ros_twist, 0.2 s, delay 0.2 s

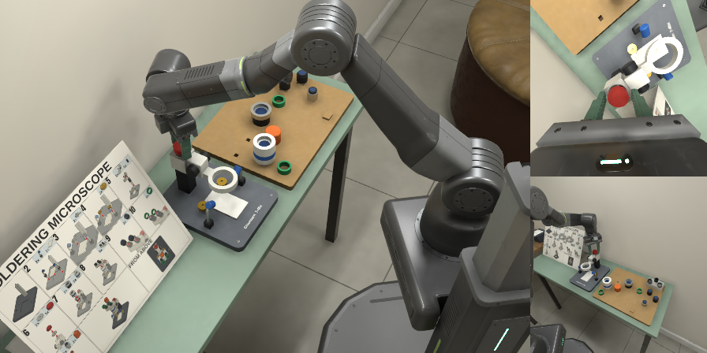R 323 576 151, 0 0 -100, -92 -39 0, 46. Base. Camera -688 505 1236, 63 -8 -77, -13 -99 -1

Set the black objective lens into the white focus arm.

twist: {linear: {x: 0.001, y: 0.000, z: 0.036}, angular: {x: 0.00, y: 0.00, z: 0.00}}
gripper: {position: 0.052}
cmd_vel: {linear: {x: 0.000, y: 0.000}, angular: {z: 0.00}}
